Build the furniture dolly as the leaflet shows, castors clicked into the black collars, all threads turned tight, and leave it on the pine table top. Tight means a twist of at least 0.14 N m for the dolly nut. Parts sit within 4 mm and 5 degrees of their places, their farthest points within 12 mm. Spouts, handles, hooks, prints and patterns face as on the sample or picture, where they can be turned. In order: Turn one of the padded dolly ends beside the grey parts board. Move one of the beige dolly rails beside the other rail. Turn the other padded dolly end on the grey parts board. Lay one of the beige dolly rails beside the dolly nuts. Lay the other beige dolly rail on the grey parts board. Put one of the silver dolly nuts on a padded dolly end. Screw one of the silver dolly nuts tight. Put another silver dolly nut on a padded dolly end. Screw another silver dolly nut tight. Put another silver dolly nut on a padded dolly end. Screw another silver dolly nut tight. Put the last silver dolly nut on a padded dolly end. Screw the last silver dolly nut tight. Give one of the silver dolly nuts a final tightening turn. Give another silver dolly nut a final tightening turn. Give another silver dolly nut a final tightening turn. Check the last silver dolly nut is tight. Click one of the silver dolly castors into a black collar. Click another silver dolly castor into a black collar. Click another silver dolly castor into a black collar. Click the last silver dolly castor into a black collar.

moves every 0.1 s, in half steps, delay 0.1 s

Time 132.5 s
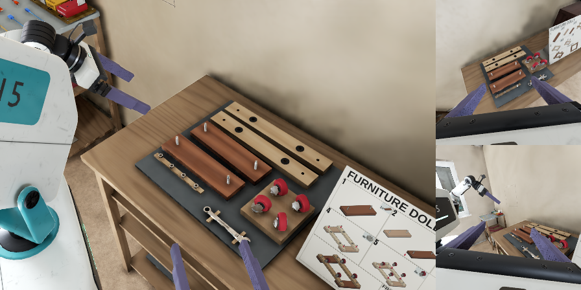C547 R501686359472507596592529524128e481736261 L456676458563573526541497409128e343652444

hold
Re504490480
Re511474450
Re516460433
Re517454431
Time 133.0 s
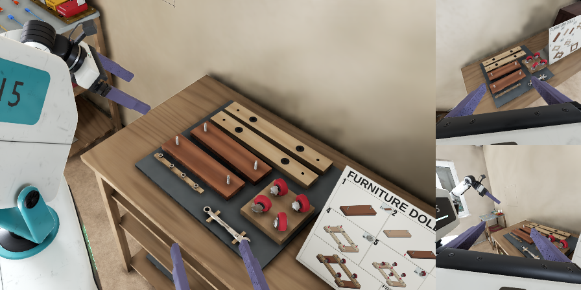C547 R500686359472507596592529525128e482734256 L456676458563573526541497409128e343652444

Re517450435
Re517446440
Re517444446
Re516444453
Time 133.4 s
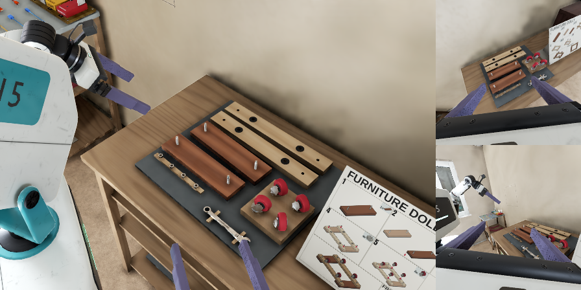C547 R500686359472507596592530524128e486723241 L456676458563573526541497409128e342652444

Re515442456
Re511454470
hold
hold
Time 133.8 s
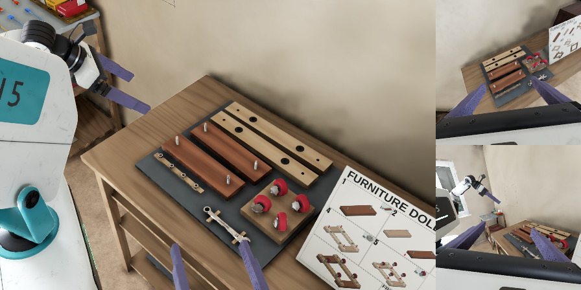C547 R501686359472507596592529524128e489711232 L456676458563573526541497409128e342652444

hold
R500506500e501504498 L500504500e500506500
R500518500e501516498 L500518500e500518500
R500534500e500534500 L500534500e500534500
R500546500e497546501 L500546500e498542499
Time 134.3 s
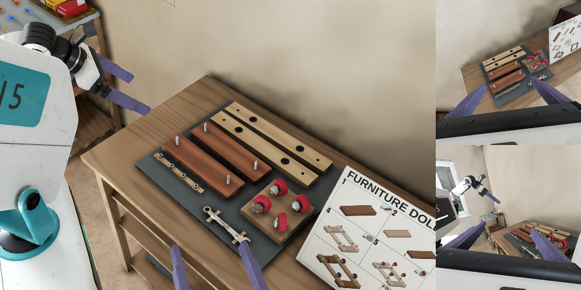C547 R501688359472507596592530524128e489712232 L456678458563573526541497409128e342654444

R500552500e496548500 L500552500e497544497
R500550500e496546500 L500550500e497544497
R500544500e500542500 L500544500e500542500
R500540500e500540500 L500540500e500542500
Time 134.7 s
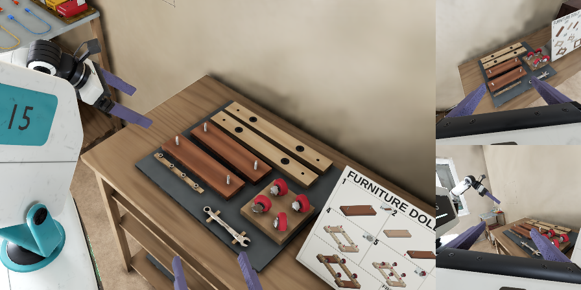C547 R500699359472507596592529525128e488722232 L456689458563573526541497409128e342663443

R500538500e502538501 L500538500e502540501
R500528500e506534501 L500528500e505540504
R500512500e506520501 L500512500e505524504
L500502500e503508503
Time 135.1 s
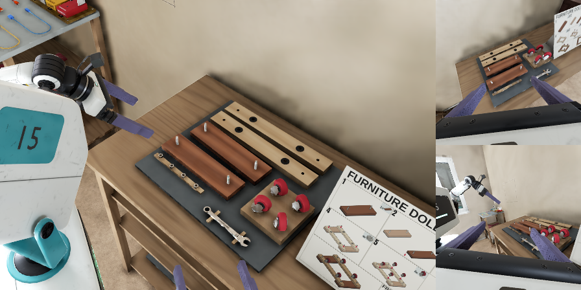C547 R501707359472507596592530525128e489731232 L456696458563573526541497409128e342672443

hold
hold
hold
B500500502
B500500506
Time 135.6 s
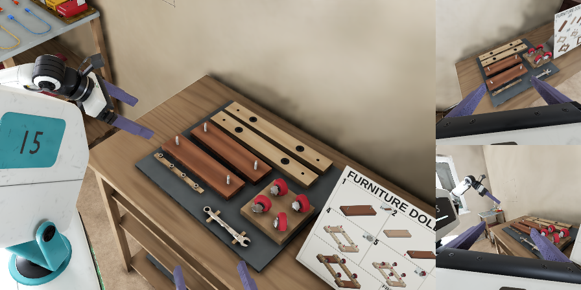C547 R501707359472507596592529524128e489732232 L456697458563573526541497409128e343673444

B500500513
B500500521
B500500528
L497500501 B500500535
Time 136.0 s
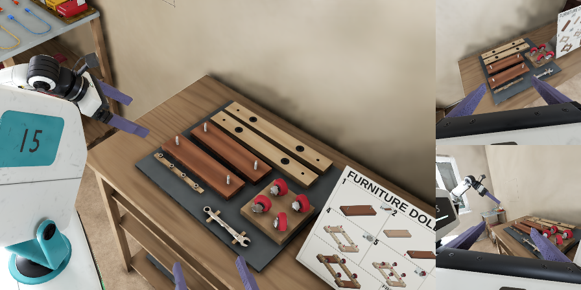C547 R500707362469507595591530528128e493732235 L451697459562573528544497410128e339673441

B500500541
R499500502 B500500547
B500500553
B500500558
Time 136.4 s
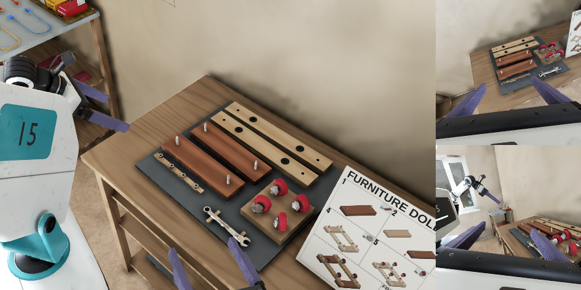C547 R496707373457507590587529539128e505732245 L435697463558573535555497416128e326673431

B500500563
B500500568
B500500572
L498500499 B500500575
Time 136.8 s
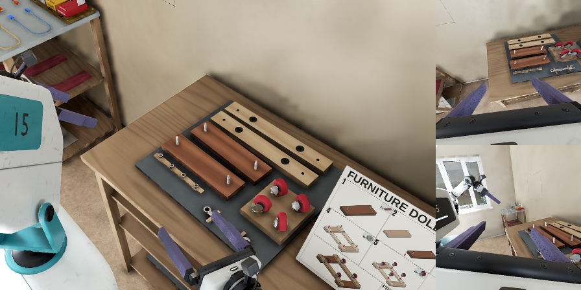C547 R487707388441507580578530555128e520732264 L411697465551573546570497428128e309673412

B500500578
B500500580
L500502500 B500500582
B500500583
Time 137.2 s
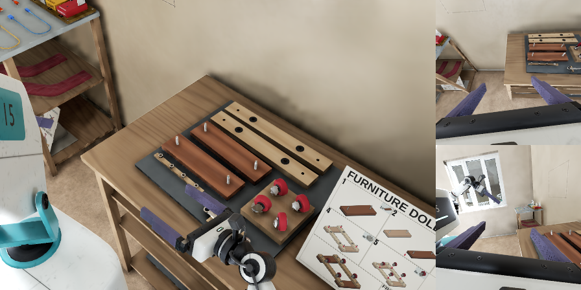C547 R472707403424507564563530572128e534732291 L380697460538573556585497447128e294673385

B500500584
B500500583
B500500582
R500500500 B500500581
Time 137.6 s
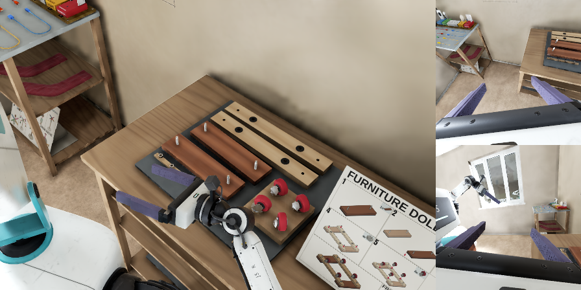C547 R453707416410507543543530585128e541732323 L349697447523573564595497470128e285673353

B500500579
B500500576
B500500573
B500500570
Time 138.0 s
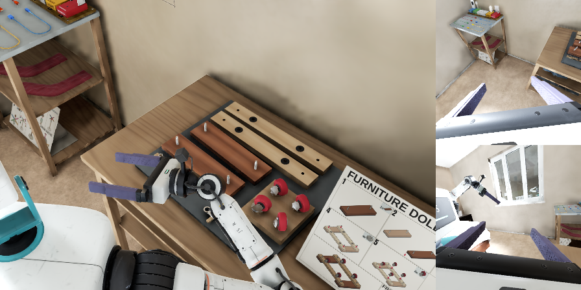C547 R433707423402507520521530593128e540732354 L324697428507573568600497494128e285673321

B500500565
B500500560
B500500555
B500500549
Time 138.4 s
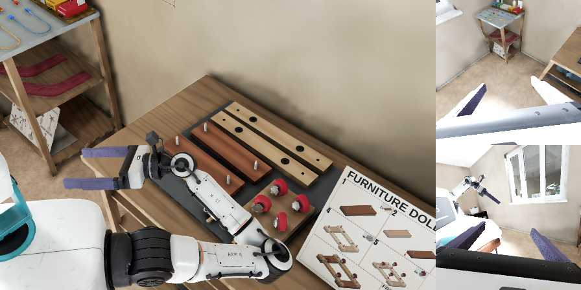C547 R415707424400507500502530596128e534732379 L307697408493573568599497514128e290673295

B500500543
L501500503 B500500537
R502500501 B500500531
B500500524
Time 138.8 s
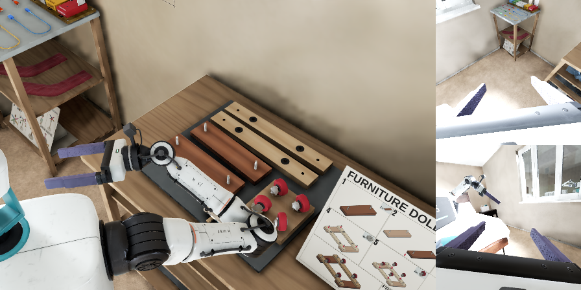C547 R402707424401507486489529595128e527732394 L298697393484573566596497527128e297673279

B500500516
B500500509
R502500501 L501500503 B502500503
B509500500
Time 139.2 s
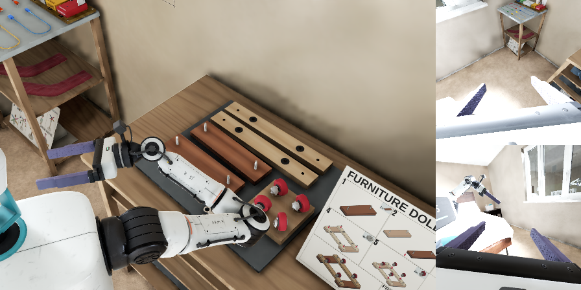C547 R398707423402507481484529594128e523732400 L295697387480573565595497532128e300673273

B520500499
B532500500
B542500500
B551500500
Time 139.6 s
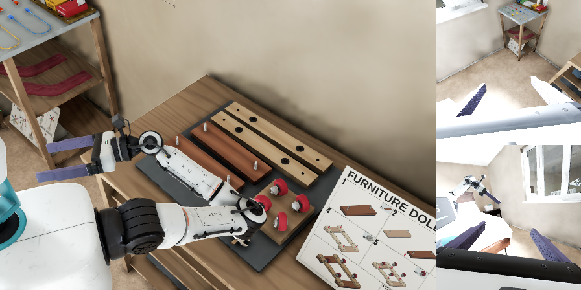C547 R396707430402507481484529594128e521731407 L293697395480573565595497532128e297673281

B557500500
B562500501
B565500500
B565500500
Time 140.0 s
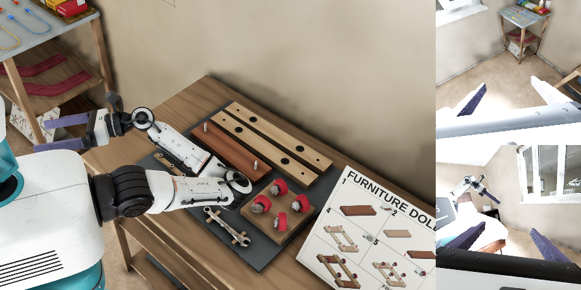C547 R387707453402507481484529594128e513731431 L285697418480573565595497532128e289673304

L500500500 B563500500
B559500500
B553500500
B545500500
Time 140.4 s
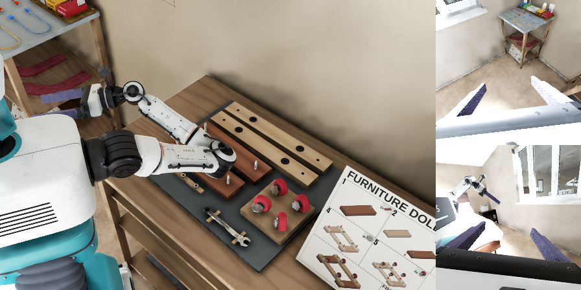C547 R378707480402507481484530594128e503732457 L275697444480573565595497532128e279673330

B535500500
B524500500
B512500500
B503500498
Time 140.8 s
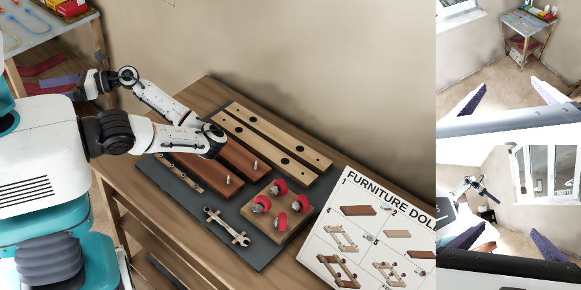C547 R372707495402507481484530594128e498732472 L270697460480573565595497532128e274673345

B499500494
B499500487
B500500479
B501500471
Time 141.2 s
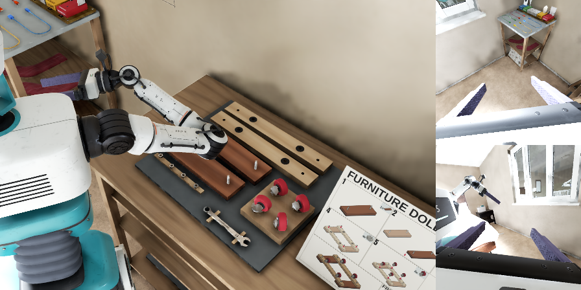C547 R374707496402507483486529594128e499732471 L271697462481573566595497530128e273673348

B501500464
L501500503 B501500458
B500500452
B500500447
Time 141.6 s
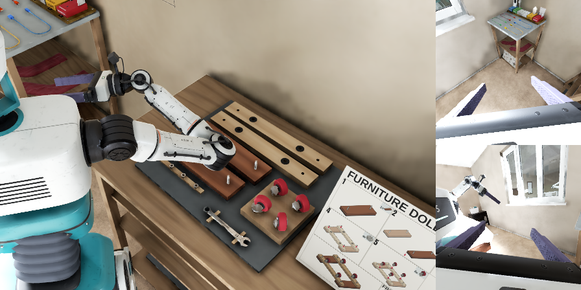C547 R383707497400507493496529595128e505732459 L277697475488573567598497520128e267673361

R503500499 B500500441
B500500436
B500500431
B500500428
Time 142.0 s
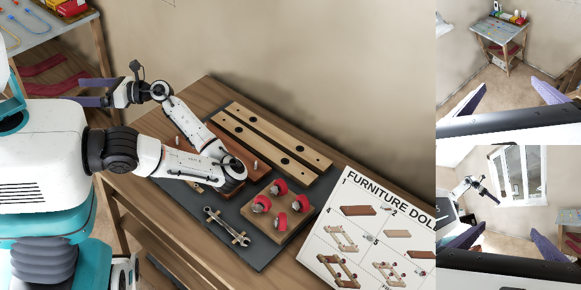C547 R400707497401507511513530595128e512731437 L291697493501573568600497503128e260673383

B500500424
B500500422
L502500501 B500500419
B500500418
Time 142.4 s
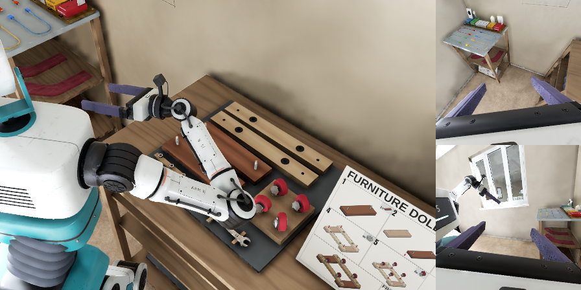C547 R420707492406507534534529589128e516731408 L313697513516573566598497480128e258673413

B500500417
B500500417
B500500417
B500500418
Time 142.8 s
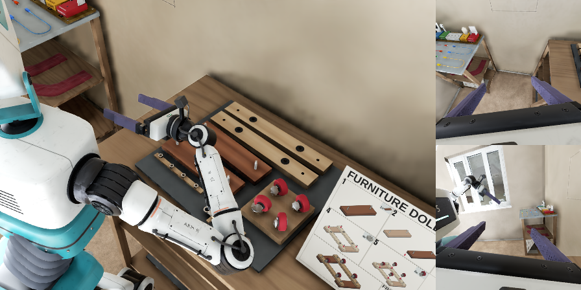C547 R440707481418507556555529578128e512731376 L342697529532573560590497456128e264673446

B500500420
B500500422
B500500425
B500500429
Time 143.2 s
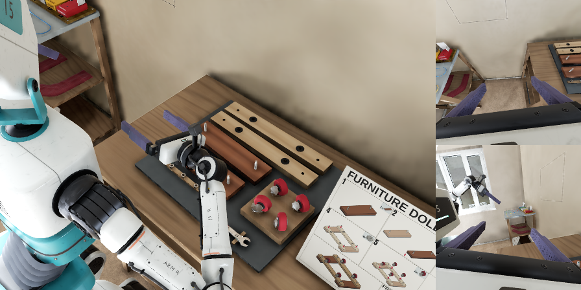C547 R456707466434507575573529562128e500731347 L373697537546573550576497435128e277673476

B500500433
B500500438
B500500443
L498500499 B500500448
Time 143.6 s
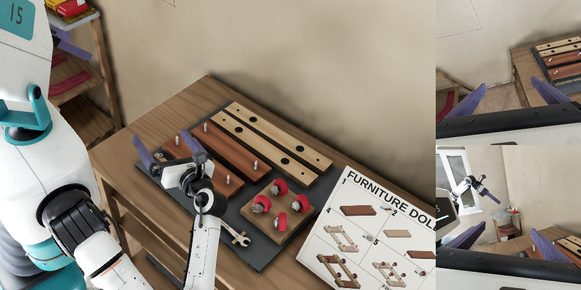C547 R467707451451507587584529546128e485731325 L400697537555573540561497421128e294673497

B500500454
R499500502 B500500460
L499500502 B500500467
B500500474
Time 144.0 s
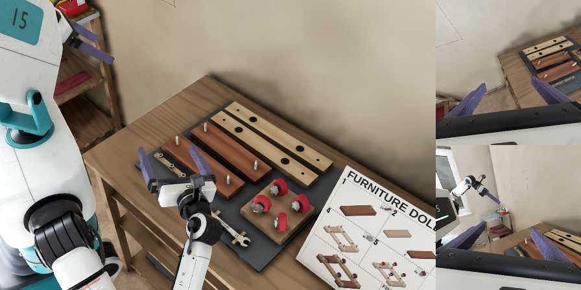C547 R472707440464507593590529533128e473731312 L419697534560573531549497413128e307673510

B500500481
B500500489
R499500502 L497500501 B500500496
hold
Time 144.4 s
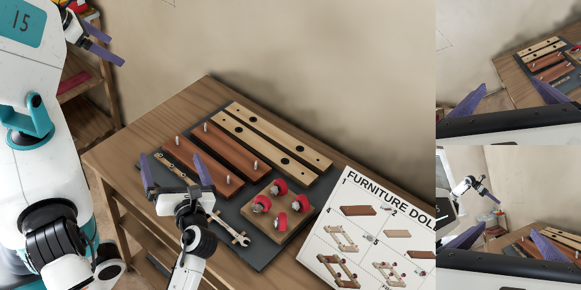C547 R474707434469507595592530527128e467732307 L426697532562573528544497410128e314673514

hold
hold
L507504494500504500462
L516510489500508500500
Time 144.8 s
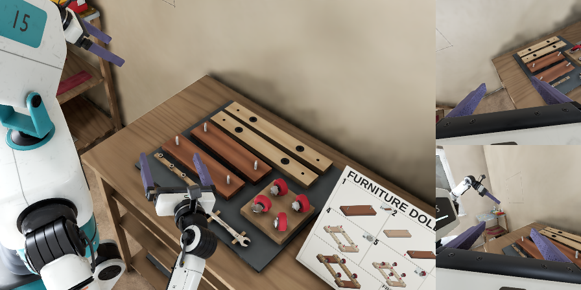C547 R474707435469507595592529527128e467732307 L426697532562573528544497410128e313673514

L528522482500516500500
L539532471500524500500
L549538462502530501500
L556544457502534501500
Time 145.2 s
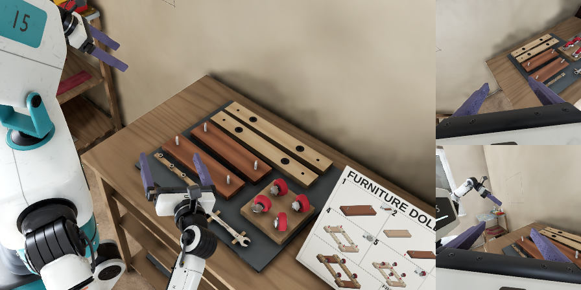C547 R474707435469507595592529527128e467732307 L432701528565573520533497406100e316674518

L559550456500536500500
L559550456500536500500
L557550455501536498500
L557552455501536498500
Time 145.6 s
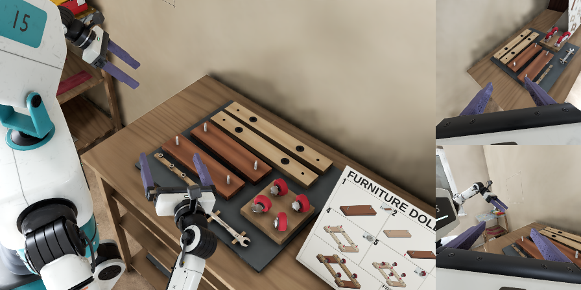C547 R474707435469507595592529527128e467732307 L444712518568574503507498400090e326678528

L557552455500536500500
L557552455500534500500
L556552457503534499500
L554554456503536499500
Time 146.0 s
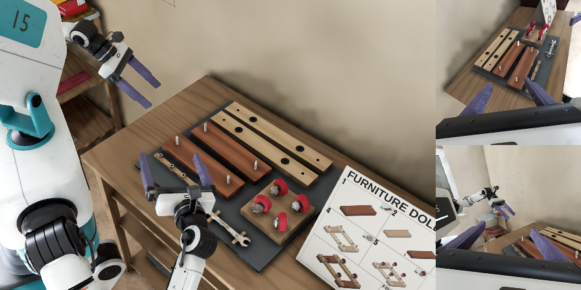C547 R474707435469507595592530527128e467732307 L457723508566573485480498402090e341687538

L554556456500536500500
L554556456500536500500
L554556456501534498500
L552556460501534498500
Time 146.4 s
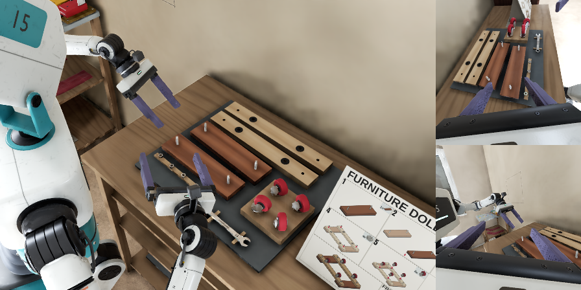C547 R474707435469507595592529527128e467731307 L469735498560573468453499412090e358701543

L546552464501530498500e567542496
L538544468501526498500
L527530479503518499500
L516518487500510500500
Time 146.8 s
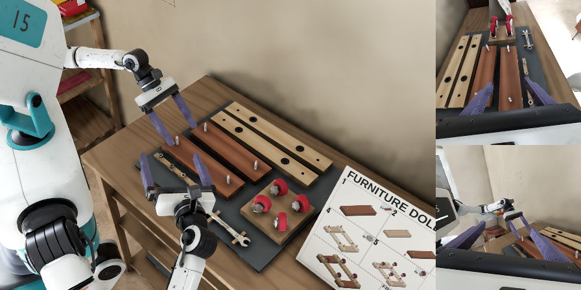C547 R474707435469507595592530527128e467732307 L479747490551573455434500425090e373711542

L507508494500504500500
hold
hold
hold
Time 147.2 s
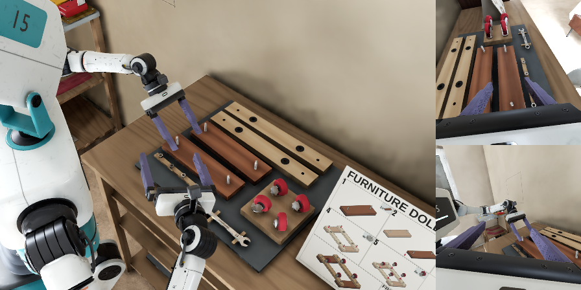C547 R474707435469507595592529527128e467732307 L481749488549573452430500428090e377713541

hold
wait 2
L508504492
L518510484
L529518473
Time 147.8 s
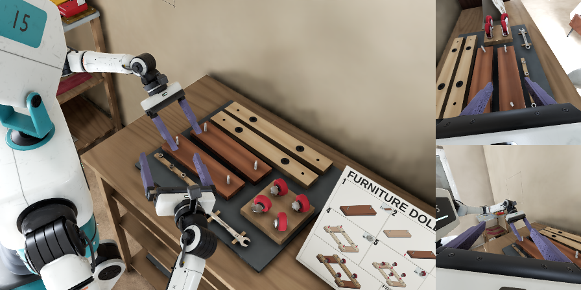C547 R474707435469507595592529527128e467732307 L482750488549573453430500428090e378713541

L538524462
L543530457
L542532459
L531534470
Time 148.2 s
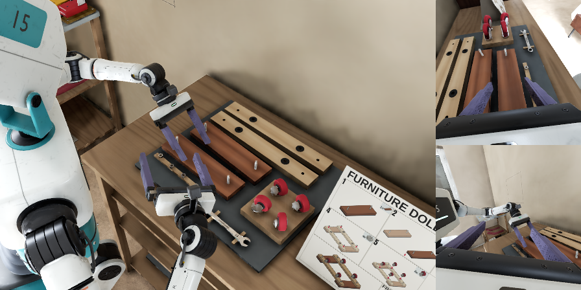C547 R474707435469507595592530527128e467732307 L489755480549573452430500428090e387718538

L519534482
L508534492
L502530496
L498520499
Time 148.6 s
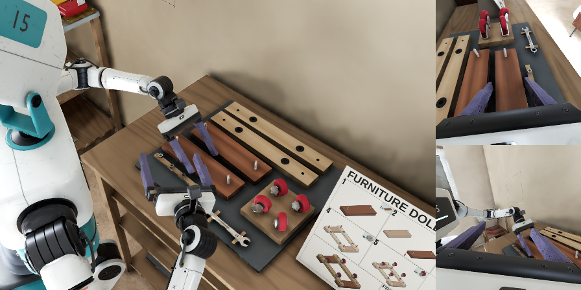C547 R474707435469507595592529527128e467732307 L494762476549573453430500428090e392722535

L498510499500502500500
hold
hold
hold
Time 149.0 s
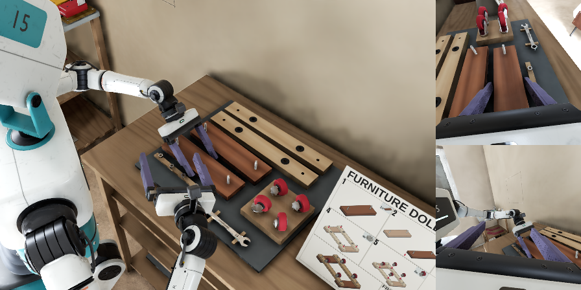C547 R474707435469507595592529527128e467732307 L494765475548573452430500429090e391723535

L500500500500500500497
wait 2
L500500500500500500497
hold
L500500500500500500497
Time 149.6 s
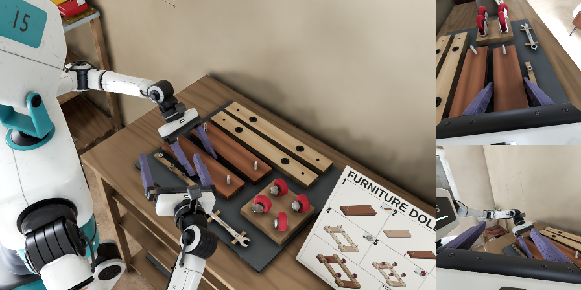C547 R474707435469507595592530527128e467732307 L494765475549573452430500429084e391723535

hold
L500500500500500500497
hold
L500500500500500500497
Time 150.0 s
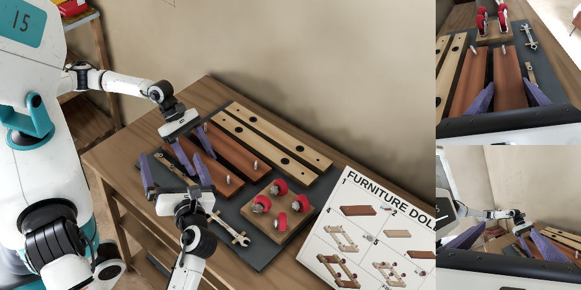C547 R474707435469507595592529527128e467732307 L494765475548573452430500429079e391723535

hold
L500500500500500500497
hold
L500500500500500500497
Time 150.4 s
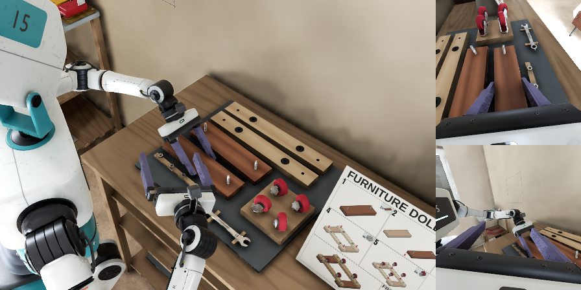C547 R474707435469507595592529527128e467732307 L494765475548573452430500429074e391723535

hold
L500500500500500500497
hold
L500500500500500500497
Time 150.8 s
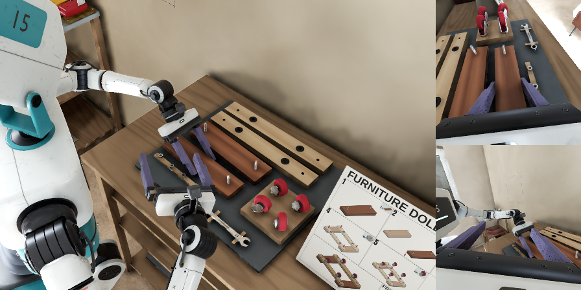C547 R474707435469507595592529527128e467732307 L494765475548573452430500429070e391723535

hold
L500500500500500500497
hold
L500500500500500500497
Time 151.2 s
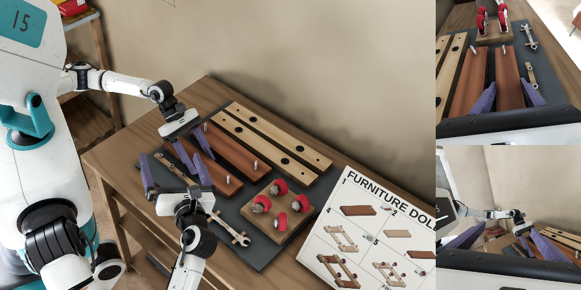C547 R474707435469507595592529527128e467732307 L494765475548573452430500429066e391723535

hold
hold
L500500500500500500497
hold
hold
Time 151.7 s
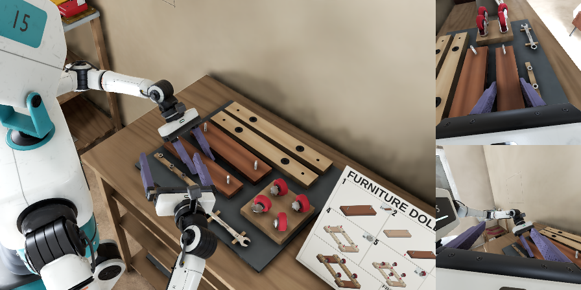C547 R474707435469507595592529527128e467732307 L494765475548573452430500429063e391723535

L500496500
L500488500
L499474502500498500500
L500462504501496498500
L497450512501492498500
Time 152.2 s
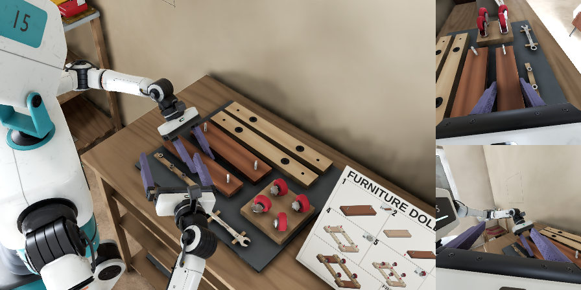C547 R474707435469507595592530527128e467732307 L494763475548573452430500428062e392722535

L496442520500486500500
L494440530500478500500
L492446538498472499500
L489452545498468499500
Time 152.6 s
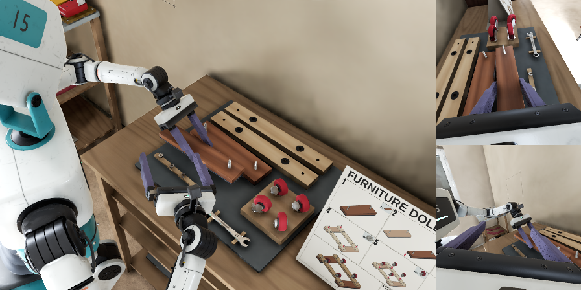C547 R474707435469507595592530527128e467732307 L493751480554574458438500421062e390718538

L488460547500466500500
L488466547500464500500
L486472548500464500500
L486478548500466500500
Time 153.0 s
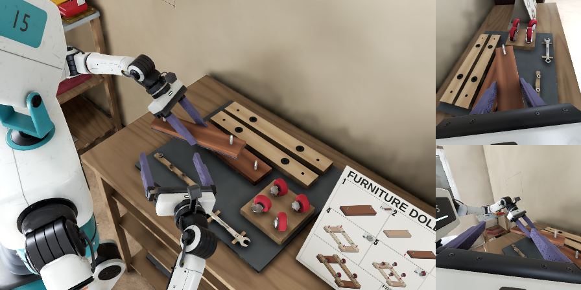C547 R474707435469507595592530527128e467732307 L490742490563573474461500408062e384713541

L486482548500466500500
L486486548498466499500
L486490548500464500500
L486496548500464500500
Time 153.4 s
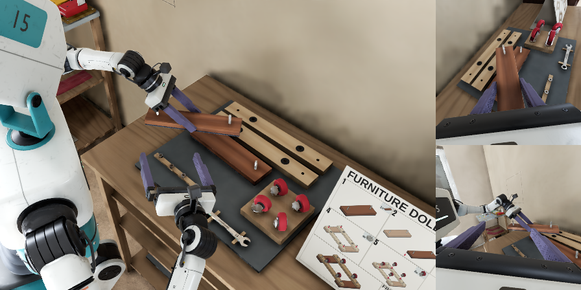C547 R474707435469507595592530527128e467732307 L487739501568573491487500401062e379710542

L486498548501466498500
L484502547500466500500e490494502
L481504548500466500500e493494501
L481508548500466500500e496502498
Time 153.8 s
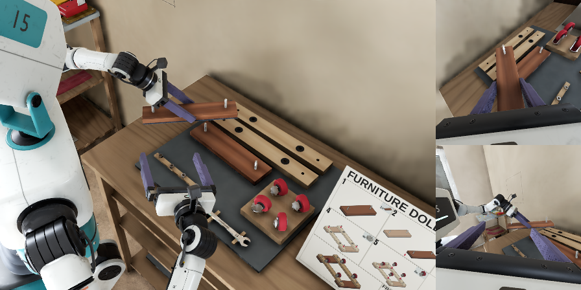C547 R474707435469507595592529527128e467732307 L484739511568573510514500401062e377710542

L482514547500466500500e498504499
L482518547500464500500
L481522548500464500500
L482528547500466500500
